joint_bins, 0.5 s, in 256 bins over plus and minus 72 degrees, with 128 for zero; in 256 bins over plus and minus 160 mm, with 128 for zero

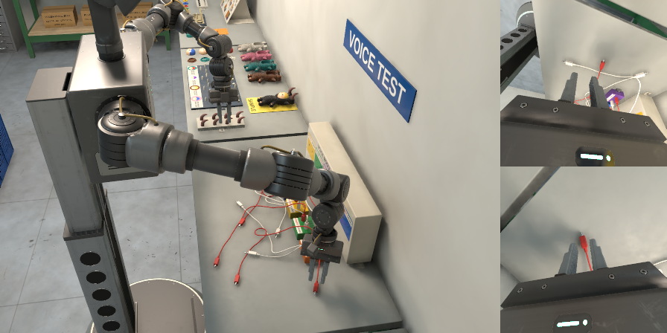R joints 83 23 -126 68 -69 3 77, 540 -352 49, -14 -26 -95, -88 47 0, 24. L joints 92 71 -117 114 -55 7 43, 391 391 152, -2 -34 -94, 100 4 -3, 24. Torso joints 841. Base. Camera 181 -1137 1086, 16 78 -60, 98 -20 0

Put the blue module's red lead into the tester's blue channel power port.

128 127 128 126 128 129 128 55 128 128 128 128 128 128 128 55 128 128 128 128
